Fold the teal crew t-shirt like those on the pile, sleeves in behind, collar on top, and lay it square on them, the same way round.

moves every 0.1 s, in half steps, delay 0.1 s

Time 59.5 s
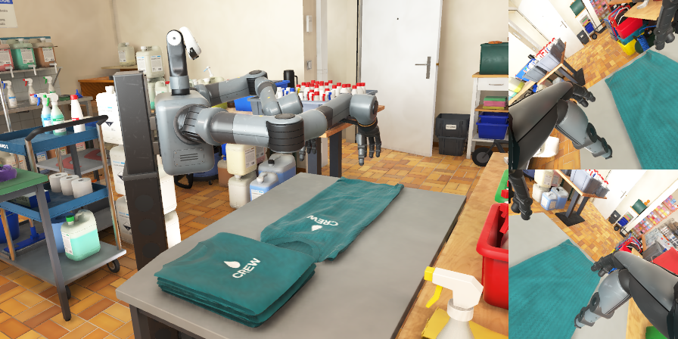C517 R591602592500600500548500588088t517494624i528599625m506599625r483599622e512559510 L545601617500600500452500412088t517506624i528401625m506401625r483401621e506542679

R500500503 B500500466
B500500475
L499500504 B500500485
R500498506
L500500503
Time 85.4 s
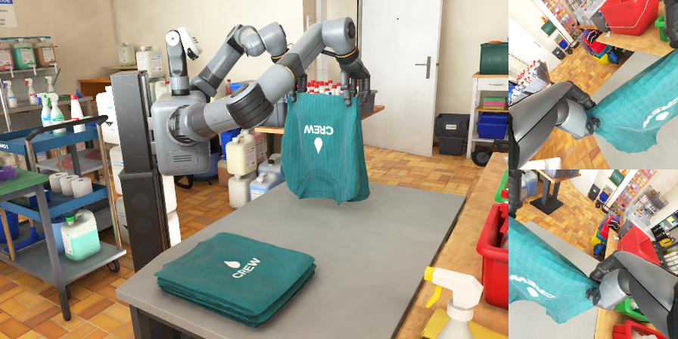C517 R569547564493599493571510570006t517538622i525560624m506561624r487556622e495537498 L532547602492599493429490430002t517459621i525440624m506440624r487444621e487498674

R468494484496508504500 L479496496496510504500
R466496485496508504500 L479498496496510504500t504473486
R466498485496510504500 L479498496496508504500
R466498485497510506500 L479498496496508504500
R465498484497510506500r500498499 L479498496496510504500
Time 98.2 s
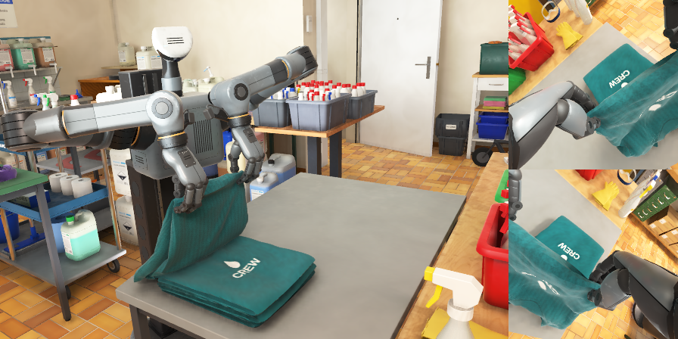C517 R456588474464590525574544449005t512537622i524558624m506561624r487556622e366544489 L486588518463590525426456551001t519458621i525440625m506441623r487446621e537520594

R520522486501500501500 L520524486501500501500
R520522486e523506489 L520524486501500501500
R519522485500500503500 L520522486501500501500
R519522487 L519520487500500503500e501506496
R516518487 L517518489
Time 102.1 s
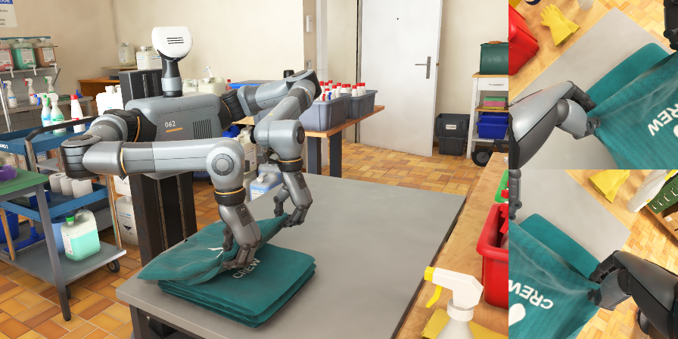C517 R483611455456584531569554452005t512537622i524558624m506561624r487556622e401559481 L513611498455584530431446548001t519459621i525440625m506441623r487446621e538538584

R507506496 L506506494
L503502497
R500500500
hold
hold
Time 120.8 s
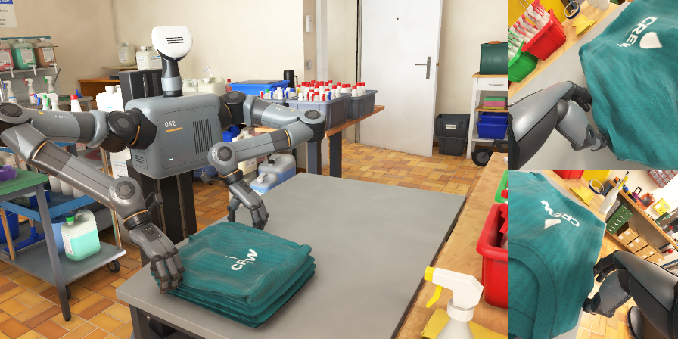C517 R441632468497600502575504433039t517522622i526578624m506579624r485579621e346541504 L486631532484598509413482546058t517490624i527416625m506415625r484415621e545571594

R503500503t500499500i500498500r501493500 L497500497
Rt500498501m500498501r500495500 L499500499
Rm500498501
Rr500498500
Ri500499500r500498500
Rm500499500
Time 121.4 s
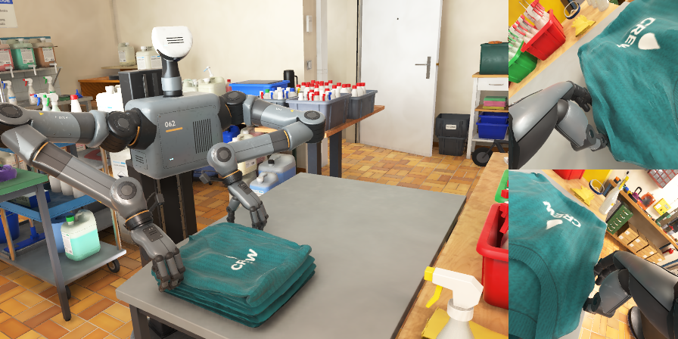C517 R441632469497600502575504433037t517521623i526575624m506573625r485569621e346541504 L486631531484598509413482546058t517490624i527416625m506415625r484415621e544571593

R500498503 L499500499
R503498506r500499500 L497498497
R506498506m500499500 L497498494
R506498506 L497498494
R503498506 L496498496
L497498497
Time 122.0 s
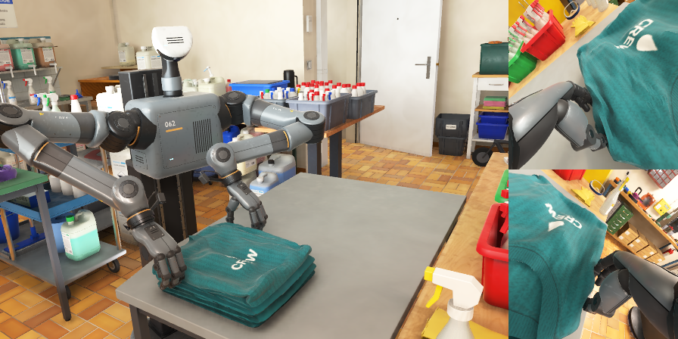C517 R442631470497600502575504434036t517520623i526574624m506572625r486568621e346541504 L485630530484598509413482546058t517490624i527416625m506415625r484415621e544572592

Ri500499500
hold
Rr500499500
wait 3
R499500499 L503500503
R497500494 L504500507
R493498490 L507498510
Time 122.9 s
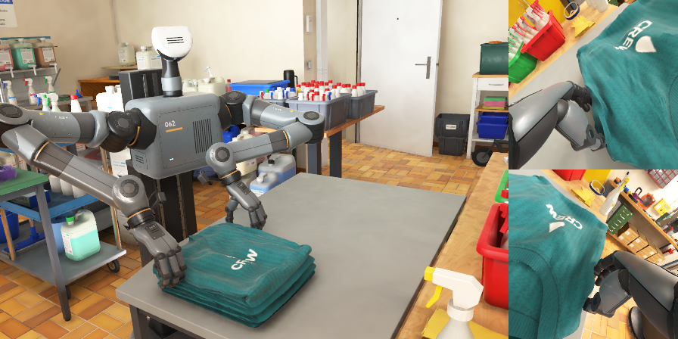C517 R442631470497600502575504433036t517520623i526574624m506572625r486567621e346541504 L485630530484598509413482546058t517490624i527416625m506415625r484415621e544572592

R490496487 L510496513
R487494484 L511496517e511490517
R487494481 L513494519e513486519
R487492481 L513492519
R489488483t500497500i500502500m500504500r499509500 L511490517
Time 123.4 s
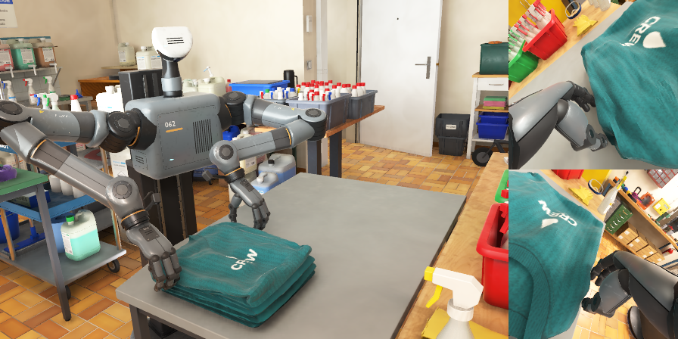C517 R439630466497600502575504433035t517520623i526574624m506572625r486567621e345539506 L488629535484598508413482546058t517490624i527416625m506415625r484415621e547569597

R490484487i500504501m500506500r499508500 L511486514
R493482490t500494500i500505501m500507500r499511500 L508484511i500499500
R497484494t500496500i500505500m500506500r499507500 L504486504501500501500
R500482497501500501500t500495500r499506500 L504486499503500506500t500502500i500498500m500499500r500499500
R500474497503500503500i500503500m500503500r500504500 L506480497504500507500t500501500i500499500m500499500r500500499
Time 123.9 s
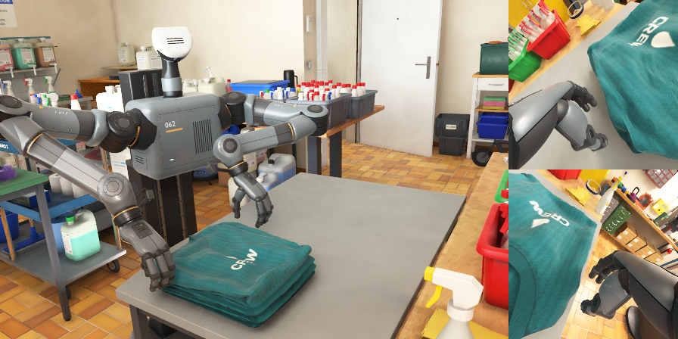C517 R437626463497600503575504434048t517515623i526579625m506580625r485579621e344536507 L490625538483598509413481546058t517491624i527416625m506415625r484415621e549567601

R500462494504498504500t500495500i500504500m500503500r500504500 L507472499506502509500t500503500i500498500m500498500r500498500
R501454493506498506500t500496500m500504500 L508466500506502511500t500501500i500500501m500499500r500499500
R504450493506498506500t500495500i500504500m500504500r500504500 L509462497506502511500t500503500i500497500m500497500r500496500
R509450494506498506500t500496500i500502500m500504500 L510460493504502510500t500501500i500499500m500499500r500499500
R513450496506498506500t500496500i500504500m500504500r500504500 L509456489504502507500t500505500i500496500m500496500r500496500
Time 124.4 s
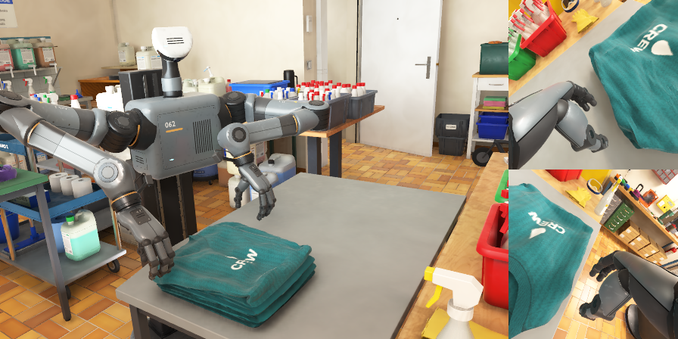C517 R437614462492599507575510435059t517509623i527584625m506585625r484585621e345533509 L492617537474596514416470546063t517493624i527413625m506413625r484413621e550563605

R516450499503496506500t500496500r500502500 L509452486504502504500t500501500i500499500m500499500r500500501
R518450499503496506500t500496500i501505500m500504500r500505500 L507450482503504503500t500506500i500495500m500495500r500495500
R520450497506498506500t500495500r500502500 L507450479t500501500i500499500m500499500r500499500e499470490
R520450497506498506500t500496500i500505500m500505500r500505500 L506450477501504501500t500506500i501494500m500494500r499494500
R520450500504496504500t500496500i500504500m500502500r500502500 L506448477t500502500i500498500m500499500r500499500
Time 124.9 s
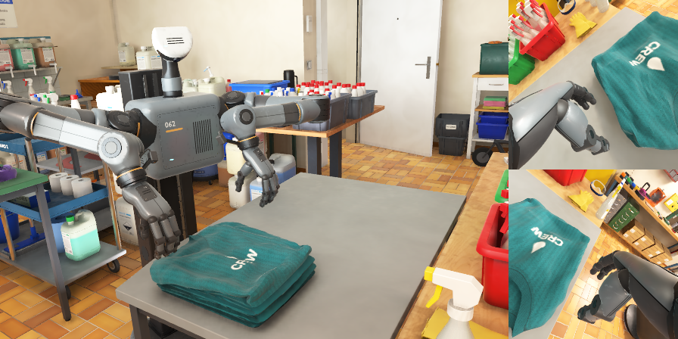C517 R442600461487599511576517438071t516503624i528590625m506590625r484590621e347535505 L494603532471594517418466547072t517498624i528409625m506409625r483409621e550556603

R521450504504496504500t500496500i500505500m500505500r499506500 L504448479500502500500t500506500i501494500m500494500r499494500
R523450506503496506500t500496500m500501500r500503500 L503448477499504501500t500502500i500498500m500499500r500499500e494468489
R525452509503498506500t500495500i500505500m500506500r499506500 L500450477500504500500t500505500i500495500m500494500r499494500e493458487
R528452512504498504500m500502500r500502500 L499450476t500502500i500498500m500498500r500498500e489446486
R527454513504498504500t501496500i500505500m500507500r499506500e526502478 L496448476499502499500t500505500i500496500m500494500r499494500e487450484
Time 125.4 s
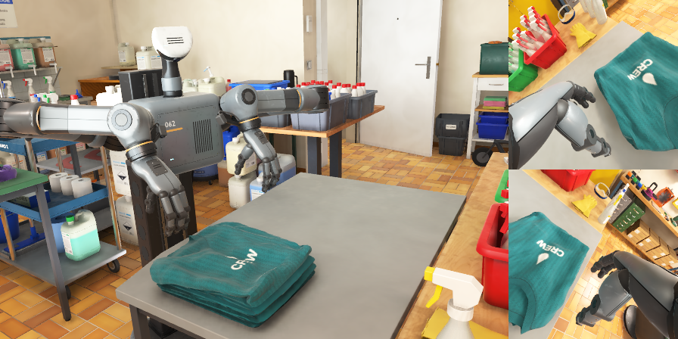C517 R448587463482597514577523441084t516496623i528597625m506596625r483597621e352538499 L495589526471594518420466550085t516505624i528402625m506403625r483402621e548545599

R527454516503498503500m500502500r500502500 L493448476499504499500t500502500i500498500m500498500r500498500e486462483
R530452516503498503500t501496500i500504500m500506500r499506500 L492450477499504499500t501504499i500496499m500495500r500495500e483458483
R528454514504496504500t500499500i500501500m500501500r500501500 L492450477t501501500i500499500m500498500r500498500e482450487
R527454513t500496499i500503499m500505500r500505500 L493448476499502499500t500504499i500497499m500495500r500496500e482460484
R527454516501498504500t499500500i500500499m500501500r500501500 L493450476499502499500t500499500i500499500m500501500r500500499e482474481
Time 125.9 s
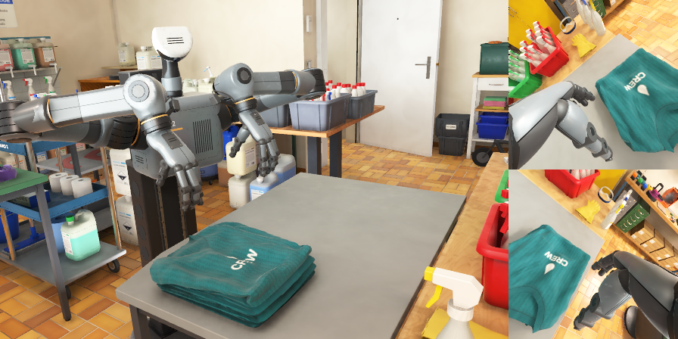C517 R455574467478596516578527444094t517491623i529602625m506602625r482602621e361538493 L493575520473595518421467552095t517509623i529397625m506397625r482397622e543533594

R525458514503498506500t500497499i500503499m500504500r500504500 L493456479499502499500t500503499i500498499m500497500r500497499e483474486
R521466510503498503500t500501500i500501500m500500499r500500499 L495464483499502499500t500499500i500499500m500500499r500500499e482462493
R515474507501498501500t500497499i501505498m500503499r500503500 L496472487t500503499i500496499m500496500r500497500e484466498
R510482507r500502500 L496480490
R507490504 L497488494
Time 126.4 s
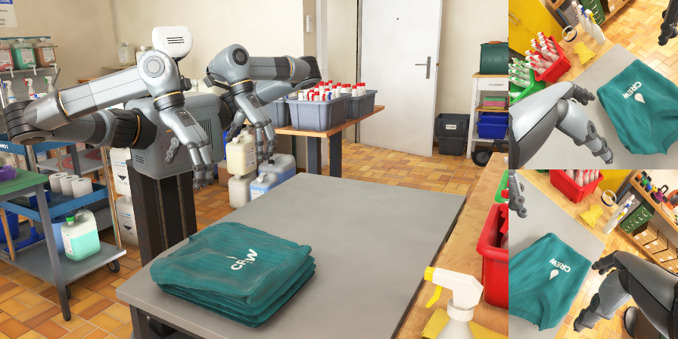C517 R461564470475595517578531446096t517489622i529605624m506605624r482606621e369538489 L491564515474595518422469553096t517512622i529396624m506394625r482394621e539526592

R503496500i500501500
hold
hold
hold
hold
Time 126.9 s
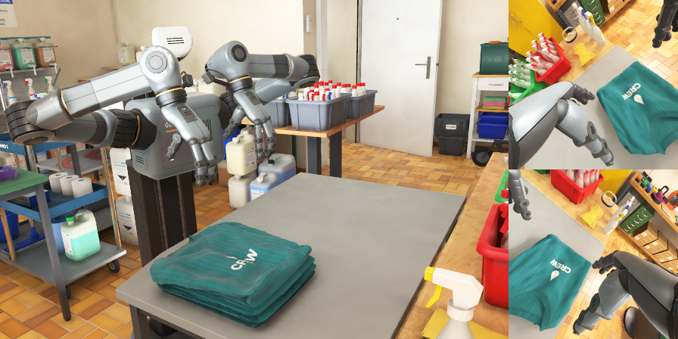C517 R461563471475595517578531446096t517487622i529606623m506607624r482607621e369538489 L491563514474595518422469554096t517513622i529395624m506393625r482393621e539526592

hold
hold
hold
hold
hold
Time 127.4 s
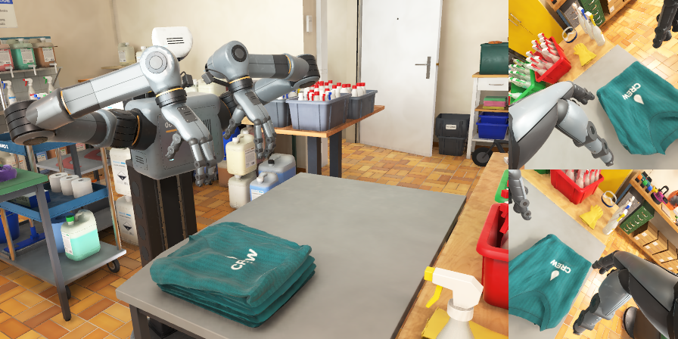C517 R461563471475595517578531446096t517487622i529606623m506607624r482607621e369538489 L491563514474595518422469554096t517513622i529395624m506393625r482393621e539526592

hold
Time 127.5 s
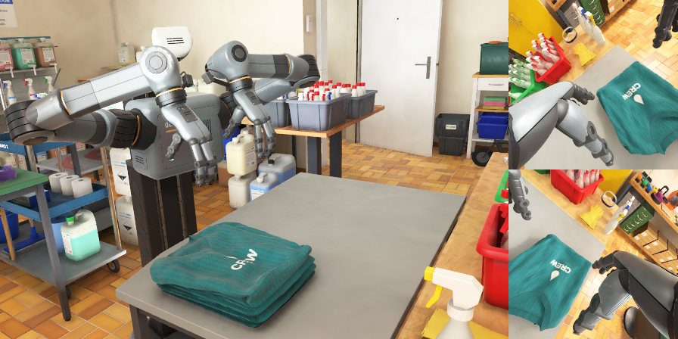C517 R461563471475595517578531446096t517487622i529606623m506607624r482607621e369538489 L491563514474595518422469554096t517513622i529395624m506393625r482393621e539526592

hold
hold
hold
hold
hold
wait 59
done
